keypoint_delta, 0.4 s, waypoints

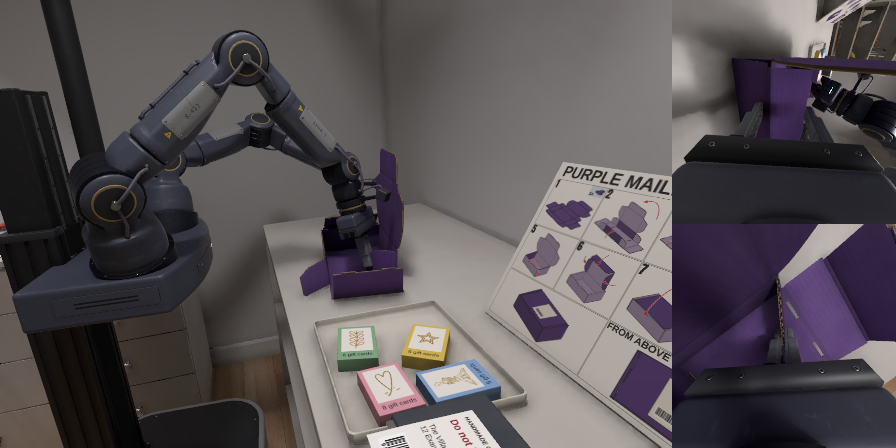R 48 350 885, 21 97 -13, -44 -3 -90, 2. L 31 291 1083, 7 46 -88, 2 -89 -46, 60. Base. Camera 387, -2 28 96, 100 8 0

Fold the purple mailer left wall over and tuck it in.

R499500500499499498503500506 L500482467504587533501542563 B500500500
